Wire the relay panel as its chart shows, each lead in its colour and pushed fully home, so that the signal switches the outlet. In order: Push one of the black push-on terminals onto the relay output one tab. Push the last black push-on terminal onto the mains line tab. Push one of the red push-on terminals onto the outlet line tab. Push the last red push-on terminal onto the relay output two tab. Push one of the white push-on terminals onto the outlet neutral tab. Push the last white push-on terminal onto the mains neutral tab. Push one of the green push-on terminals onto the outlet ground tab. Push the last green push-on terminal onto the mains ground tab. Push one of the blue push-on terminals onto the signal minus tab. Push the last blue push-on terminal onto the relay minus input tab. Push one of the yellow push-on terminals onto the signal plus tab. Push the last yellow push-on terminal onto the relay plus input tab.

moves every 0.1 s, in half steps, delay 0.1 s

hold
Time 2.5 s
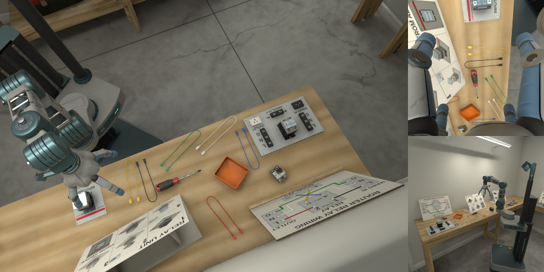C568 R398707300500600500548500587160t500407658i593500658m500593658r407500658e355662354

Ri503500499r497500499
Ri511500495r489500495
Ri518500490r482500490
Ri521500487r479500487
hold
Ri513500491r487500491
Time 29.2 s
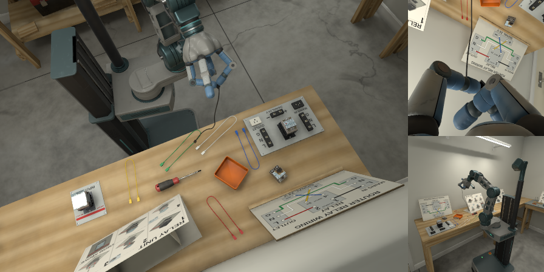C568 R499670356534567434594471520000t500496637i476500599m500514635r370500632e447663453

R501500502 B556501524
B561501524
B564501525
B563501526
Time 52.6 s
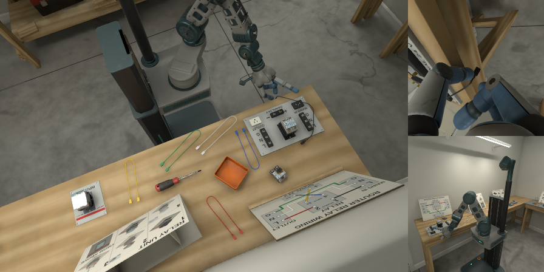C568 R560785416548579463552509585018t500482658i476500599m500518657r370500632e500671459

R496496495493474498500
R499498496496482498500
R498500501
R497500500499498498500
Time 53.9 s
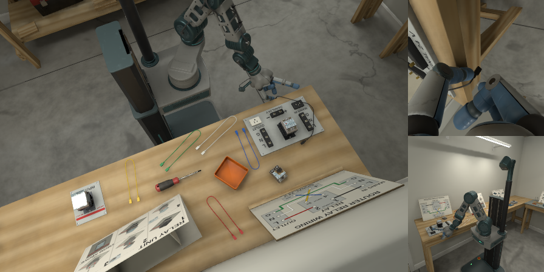C568 R561786415556577468536512592017t500482657i476500599m500518657r371500633e497672454

R513514487t500497501
R512510486502498499500t500493503
R512508486t500487505
R510506484t500482507
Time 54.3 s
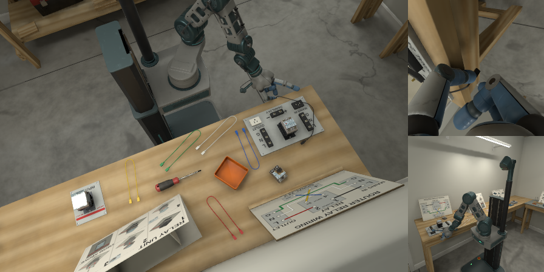C568 R562788415556577469536511593012t500487655i476500599m500518657r377500638e500673452

R509506483t500477508r496500497
Rt500475508
Rt500474507
hold
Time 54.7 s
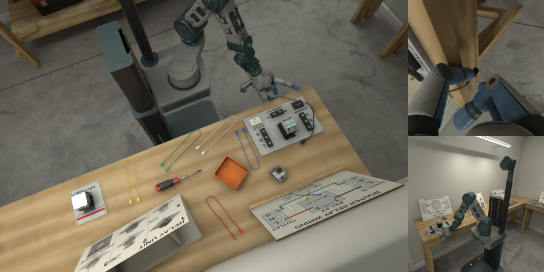C568 R562788416557576469536511593018t500481658i476500599m500518657r374500636e500673453

R509506473t500477505
R509506470503500500500t500479504
R511506466t500480504
R513508459t500482504
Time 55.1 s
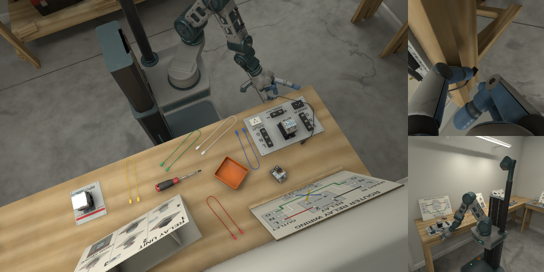C568 R562788416556576469536511593019t500481658i476500599m500518657r374500636e500673453

R514508456t500482505
R515508455504496502500t500481506
R516508456t500479507
Rt500478508
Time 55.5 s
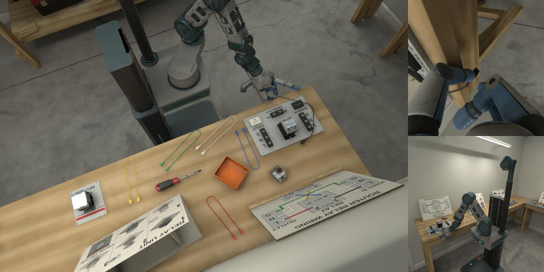C568 R562788415556577468537512592014t500485656i476500599m500518657r374500636e501674452

R518508458t500475508
Rt500472508
Rt500472508
hold
R519510457
R521510455
R523510451508494501500
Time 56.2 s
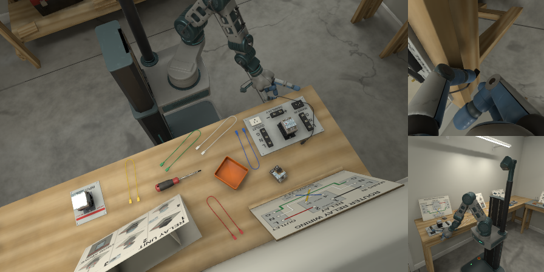C568 R562788415555576467538512592013t500486656i476500599m500518657r374500636e501674452

R525510447508492501500
R528512445
R529512444
R529512444
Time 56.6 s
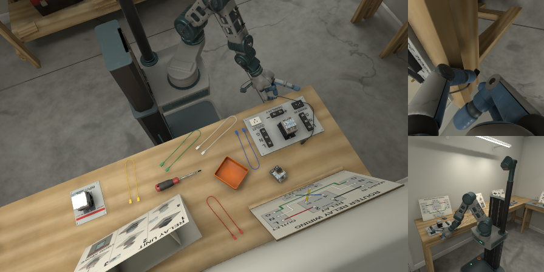C568 R562788415555577468537512592013t500487656i476500599m500518657r374500636e501674452

R529512444508492501500
hold
hold
R530514441
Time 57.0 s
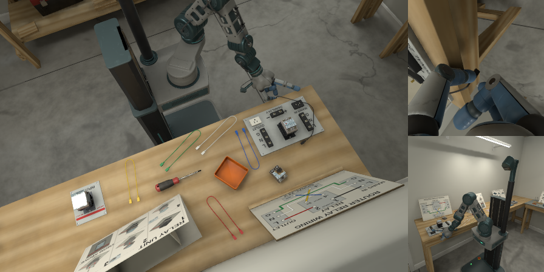C568 R562788415555577468537511592013t500487656i476500599m500518657r374500636e502674450

R533514438
R535514434
R538516432t500472509
R538516429t500472509
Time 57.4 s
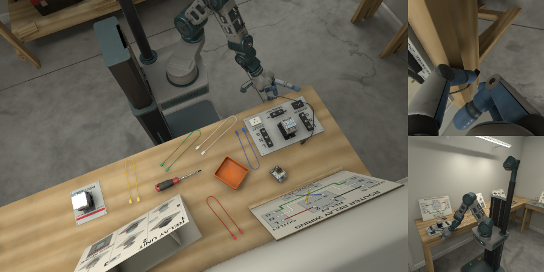C568 R562788415555577468538512592012t500488655i476500599m500518657r374500636e502675449

R509510485503500500500 B500500500
hold
hold
hold
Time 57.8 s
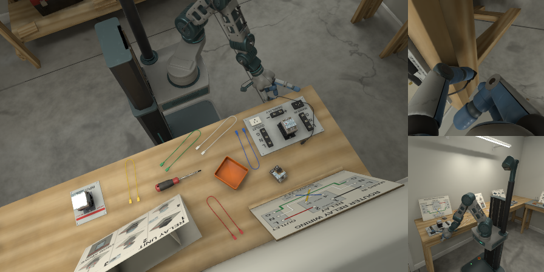C568 R562790416553578467540511591016t500483658i476500599m500518657r374500636e503675451

hold
R505492481502496499500
R504492479500502500500
R502492483497512500500
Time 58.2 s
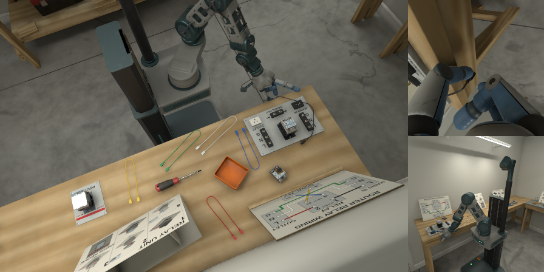C568 R562790416554578468540510591020t500480659i476500599m500518657r374500636e502674453

R503490488499522498500
R504490489499530498500
R505490491497536500500
R507490492496542498500t500484503
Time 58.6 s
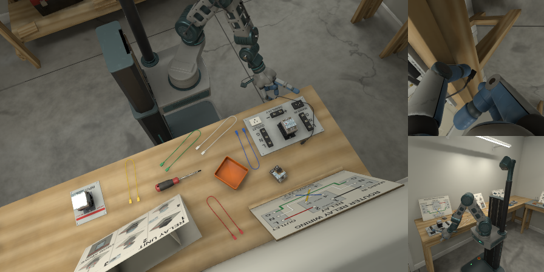C568 R563789417546578458558510581026t500473661i476500599m500518657r374500636e505674460

R508490491493544498500t500482503
R509488493492546496500t500481503
R509488493491546495500t500480503
R507488492489542493500t500481502
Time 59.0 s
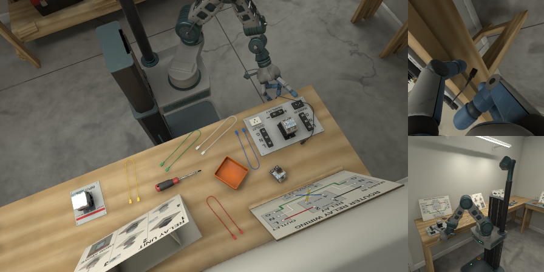C568 R564788417534576445578510562036t500463663i476500599m500518657r374500636e509677466

R507490492488538494500t500481501
R505492493488528494500t500482500
R503494495491518495500t500483500
Rt500485499
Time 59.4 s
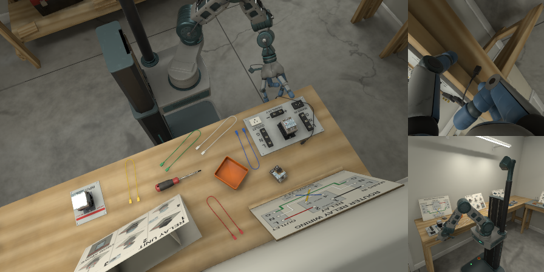C568 R565787416522571434591509540057t500443665i476500599m500518657r374500636e515682472

Rt500487499
R500500500498500501500
hold
hold
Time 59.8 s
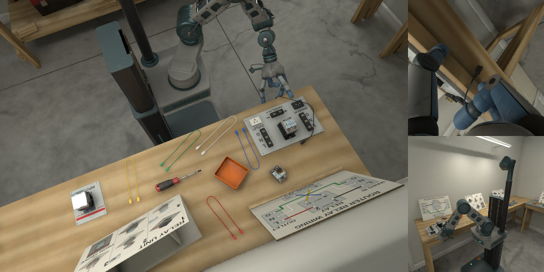C568 R565787416521570432592509538071t500428664i476500599m500518657r374500636e516683473

R498500501
R495500504500502500500
R493502508500504503500
R492502512500504503500
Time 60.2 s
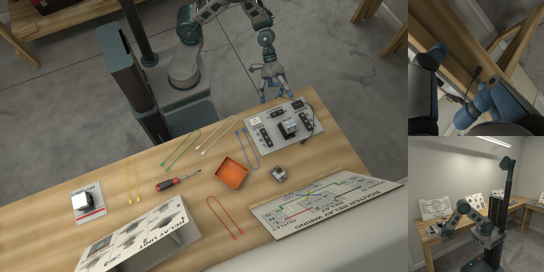C568 R564787416520570432592510537072t500427664i476500599m500518657r374500636e516683474

R492502509
R492502506498502501500
hold
hold
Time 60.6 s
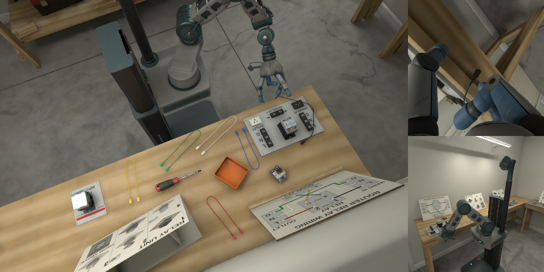C568 R562787418518570431593511536072t500427664i476500599m500518657r374500636e516684475

hold
Rt500489495m500502500
Rt500497496
Rt500529501
Rt500529502
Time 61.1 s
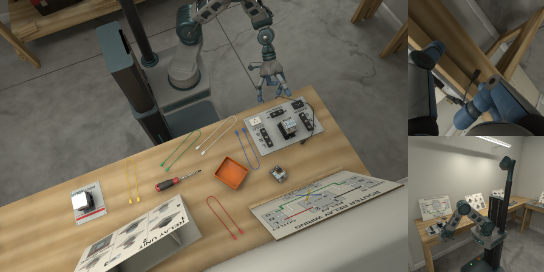C568 R562787418518570431593511536079t500421661i476500599m500519657r374500636e516684476

Rt500529499
Rt500528495
Rt500524496
Rt500519497
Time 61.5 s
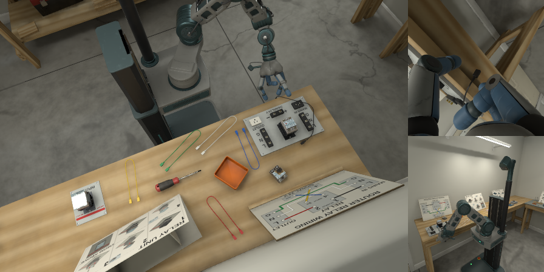C568 R562787418518570431593511536043t500458661i476500599m500520657r374500636e516684476

Rt500512498
hold
hold
R500502497
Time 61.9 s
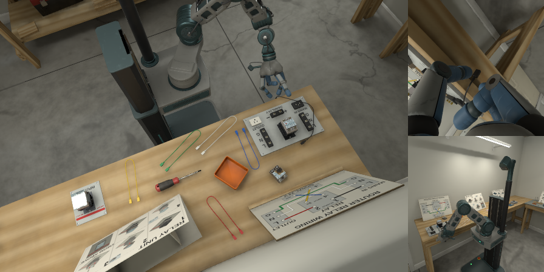C568 R562787418518570431593511536022t500479658i476500599m500520657r374500636e516684476

R502504496
R503506490
R504508489
R504510486
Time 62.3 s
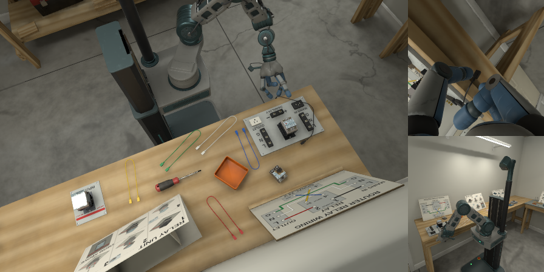C568 R563788417518570431593512535021t500480658i476500599m500520657r374500636e517684475

R504510486502500499500
R503508488
R501506492
hold
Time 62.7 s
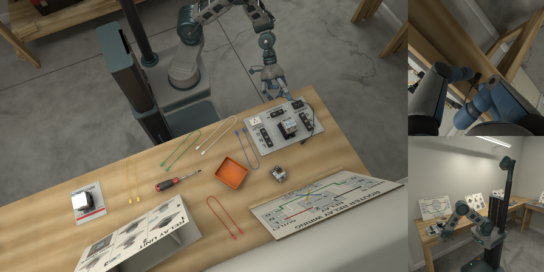C568 R564790414518571431593511535021t500480658i476500599m500520657r374500636e519685473

hold
hold
Rt500512499m500488496
hold
Rm500489496
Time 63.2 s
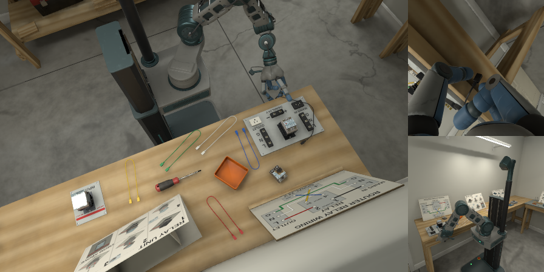C568 R564790414518571431593511535017t500482658i476500599m500519657r374500636e520686473

Rt500506499m500489495
Rt500507498m500488494
Rt500510496
Rt500512494
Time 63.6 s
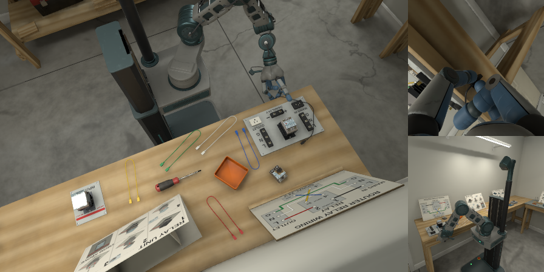C568 R564790414518571431593511536001t500489659i476500599m500509654r374500636e519686473

Rt500514491
Rt500515489
hold
hold
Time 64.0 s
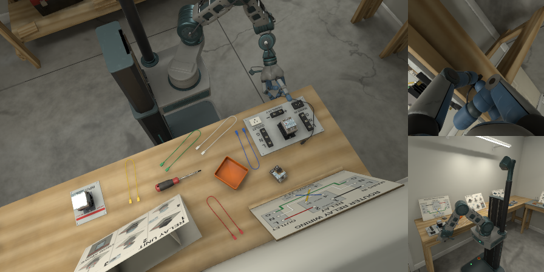C568 R564790414518571431593511536000t500492657i476500599m500511655r374500636e519686473

hold
R500494503
R498486504
R496474508
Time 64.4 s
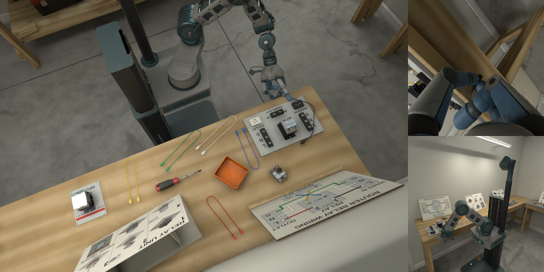C568 R564790414518571431593511535001t500493655i476500599m500513656r374500636e519685473

R495462509
R498448507
R502436499502498499500e456464499
R510428484502492496500e448462490
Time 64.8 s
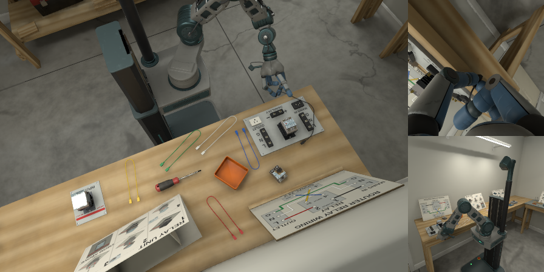C568 R563782416518571432593511536001t500493655i476500599m500513656r374500636e514680474

R518422471503488495500e444456481
R526418462505486493500e447456475
R529416454507484492500e446462474
R532416447507480492500
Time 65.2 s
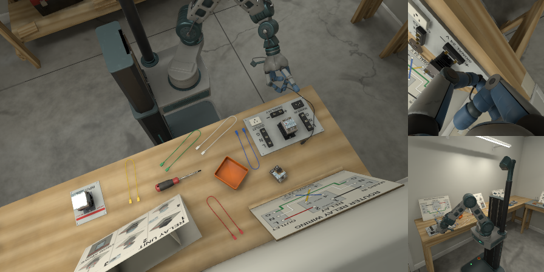C568 R566766411526572435590506543001t500493655i476500599m500513656r374500636e503672471

R531420442505478493500
R534426437503474495500
R536428433503472498500
R535430431502470499500
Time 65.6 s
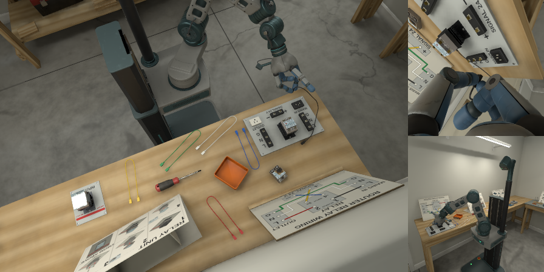C568 R574749399539573443582501557001t500493655i476500599m500513656r374500636e495666465

R535434429502468499500
R531440427500470497500
R527446425499472498500
R521458424499474498500
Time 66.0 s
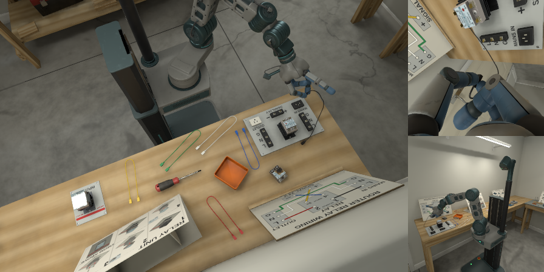C568 R582734383551573454566500575001t500493655i476500599m500513656r374500636e496664456

R516468424502476499500
R509474421502476499500
R507476423502478499500
R506478427502480499500
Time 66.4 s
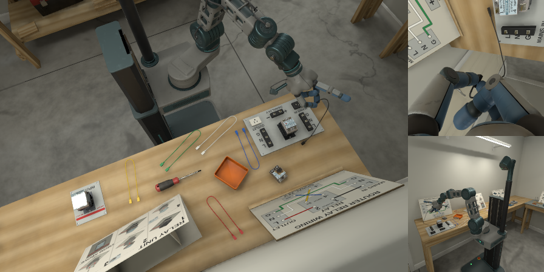C568 R585727369558573463553501585001t500493655i476500599m500513656r374500636e501665446

R506480434500482497500
R503486449500486497500
R502492468500490497500
R502496486
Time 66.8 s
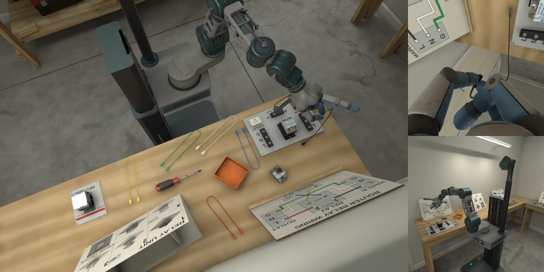C568 R586723356562572470542501591001t500493655i476500599m500513656r374500636e505667432

hold
hold
hold
hold
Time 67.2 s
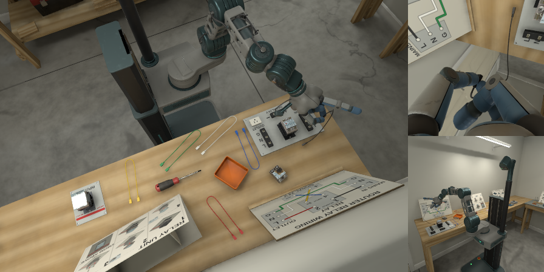C568 R586723354564572472540500592001t500493655i476500599m500513656r374500636e506668430

hold
hold
hold
hold
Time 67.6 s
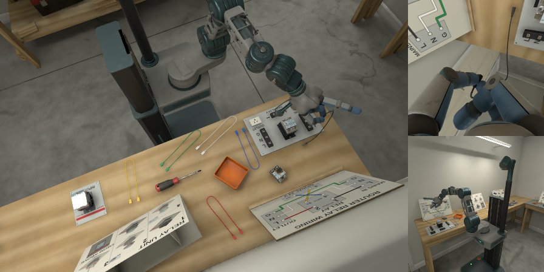C568 R586723354564572472540500592001t500493655i476500599m500513656r374500636e506668430

hold
hold
hold
hold
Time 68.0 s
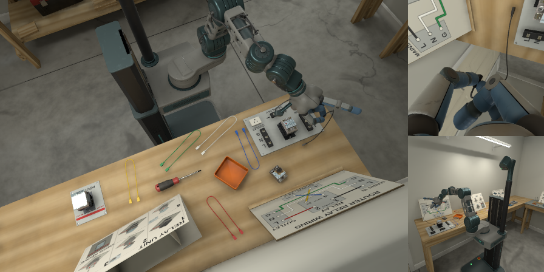C568 R586723354564572472540500591001t500493655i476500599m500513656r374500636e506668430

hold
R506488488501494502500
R512474473504486505500
R523458451505476506500
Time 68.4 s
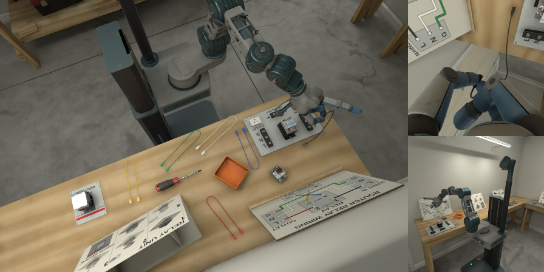C568 R587722354564572473539500592001t500493655i476500599m500513656r374500636e506668428

R527446440505466506500
R515450452507460505500
R499462470508458504500
R480484501508454501500
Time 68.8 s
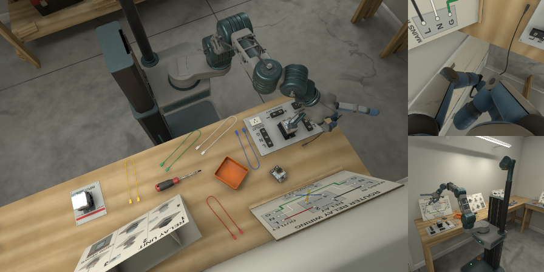C568 R591712344564576489519499598001t500493655i476500599m500513656r374500636e512672404

R467506526510452500500e473500409
R463536540510456497500e471490457
R461562541508460494500e474488490
R466588540507466492500e478488502
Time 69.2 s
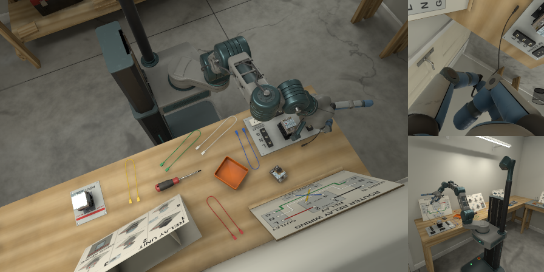C568 R586713348563577513488494599001t500493655i476500599m500513656r374500636e508672385

R466602537507470492500e480490498
R466608535507472492500e488500489
R466608532505474493500
R472600530503478495500
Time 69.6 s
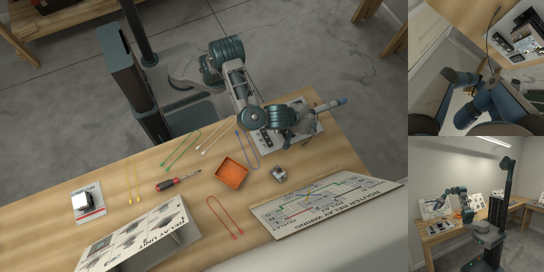C568 R579733356563571531465491593001t500493655i476500599m500513656r374500636e504671385

R477586523503482495500
R486568514
R492552506500494500500
R498534504
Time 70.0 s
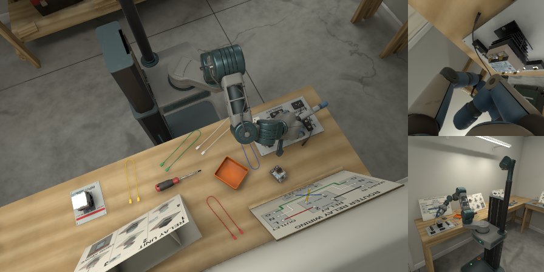C568 R574751361561568541453490588001t500493655i476500599m500513656r374500636e505675380

R500520500
R500510500
hold
hold
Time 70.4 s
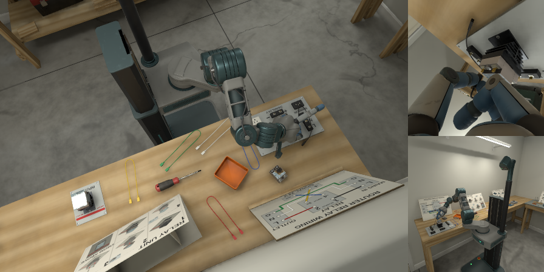C568 R574757362560568541452490587001t500493655i476500599m500513656r374500636e506677378

hold
hold
hold
hold
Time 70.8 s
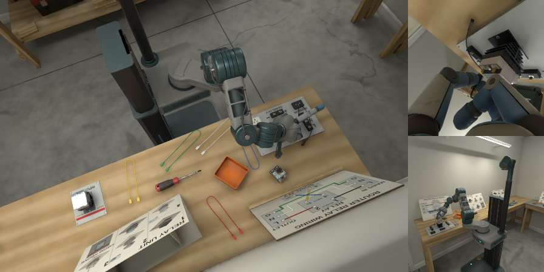C568 R574757362560568541452490587001t500493655i476500599m500513656r374500636e506677379

hold
hold
hold
hold
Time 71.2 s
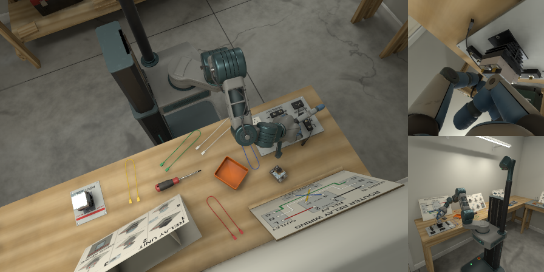C568 R574757362560568541452490587001t500493655i476500599m500513656r374500636e506677379

hold
hold
hold
hold
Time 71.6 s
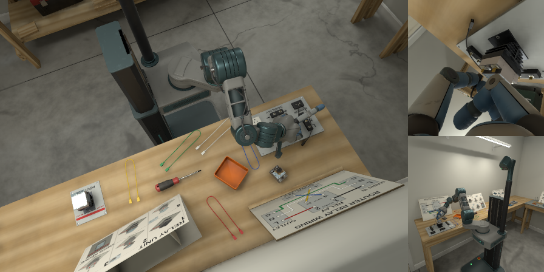C568 R574757362560568541452490587001t500493655i476500599m500513656r374500636e506677379

hold
hold
hold
hold
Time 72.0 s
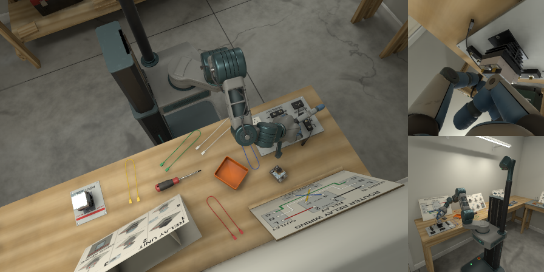C568 R574757362560568541452490587001t500493655i476500599m500513656r374500636e506677379

hold
hold
R500502500501500502500
R500504500
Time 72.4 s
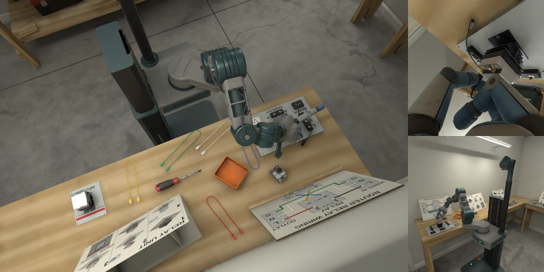C568 R574757362560568541452490587001t500493655i476500599m500513656r374500636e506677379

R502504499501498502500
R500504500
R500506500
R498508501
